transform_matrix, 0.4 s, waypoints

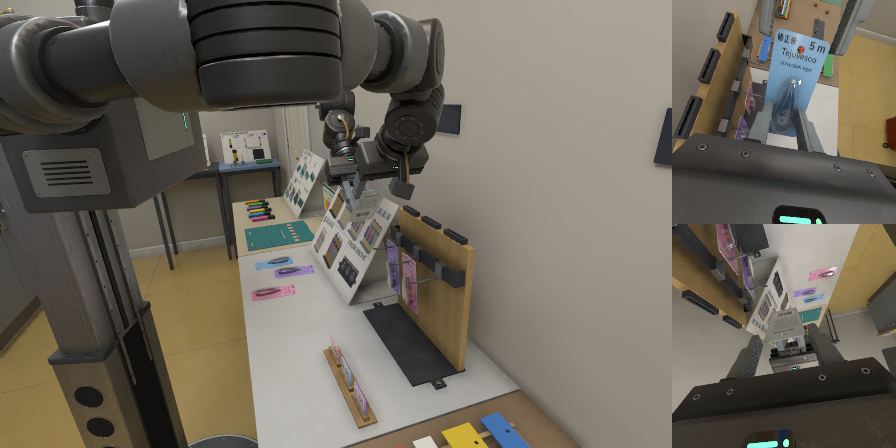R 524 -60 370, -19 68 -71, -96 -27 -1, 64. L 504 11 314, 20 -68 -71, -96 -28 0, 32. Base. Camera 448 -710 543, 0 94 -34, 100 -2 -5
right matrix: 0.200 -0.962 -0.187 0.524 -0.679 -0.274 0.681 -0.060 -0.706 -0.009 -0.708 0.370; gripper: 0.064
left matrix: 0.192 -0.961 0.198 0.504 -0.679 -0.276 -0.680 0.011 0.708 -0.004 -0.706 0.314; gripper: 0.032
base: 0.000 0.000 0.000

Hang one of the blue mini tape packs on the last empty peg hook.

right matrix: 0.194 -0.962 -0.192 0.521 -0.679 -0.273 0.682 -0.050 -0.708 -0.002 -0.706 0.360; gripper: 0.056
left matrix: 0.192 -0.961 0.198 0.504 -0.679 -0.276 -0.680 0.010 0.709 -0.004 -0.706 0.314; gripper: 0.027
